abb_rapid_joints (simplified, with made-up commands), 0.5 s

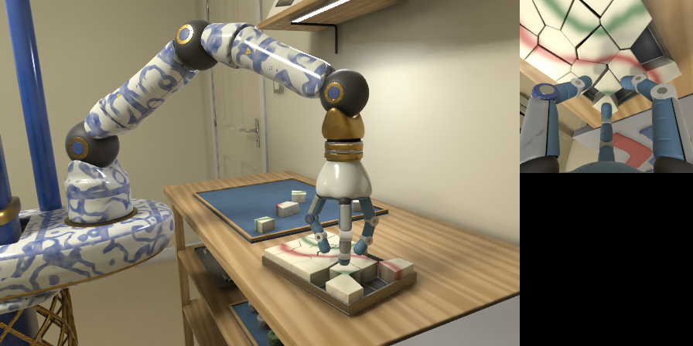R joints 35 49 -27 72 20 64 1, 414 -451 64, -4 -4 -100, 45 -89 1, 46, tips 0 -31 146, 27 15 147, -26 16 146. Torso joints 528. Base. Camera 64 -911 310, 40 89 -19, 91 -42 -4
MoveAbsJ [34.9,49.1,-27.5,71.5,19.5,63.7,1.0], v10, fine, tool0;
g_MoveTo 45.8;
Set_thumb [0.0,-31.3,146.2];
Set_index [26.5,15.4,146.6];
Set_middle [-26.5,15.6,146.5];
Set_torso [527.6];
Set_base [0.0,0.0,0.0];

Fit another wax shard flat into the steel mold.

MoveAbsJ [19.7,39.5,-30.8,88.7,20.0,57.9,20.6], v300, fine, tool0;
g_MoveTo 49.7;
Set_thumb [0.0,-32.7,146.2];
Set_index [28.2,16.1,146.5];
Set_middle [-28.1,16.3,146.4];
Set_base [0.0,0.2,0.0];
